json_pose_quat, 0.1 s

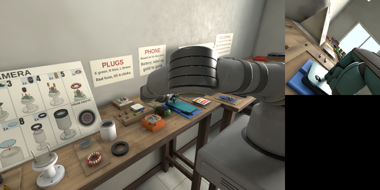R 463 -53 27, 6 -51 -86, -3 -86 51, 0, tips 18 37 68, 15 40 104, 5 36 63. Base. Camera 16 469 357, 75 -54 -39, -60 -80 -5
{"arm": {"position": [0.463, -0.053, 0.027], "rotation": [0.267, 0.963, -0.005, 0.032], "gripper": 0.000, "thumb": [0.018, 0.037, 0.068], "index": [0.015, 0.040, 0.104], "middle": [0.005, 0.036, 0.063]}, "base": [0.000, 0.000, 0.000]}

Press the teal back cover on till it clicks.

{"arm": {"position": [0.465, -0.060, 0.025], "rotation": [0.265, 0.964, -0.004, 0.032], "index": [0.015, 0.040, 0.105], "middle": [0.005, 0.036, 0.062]}}
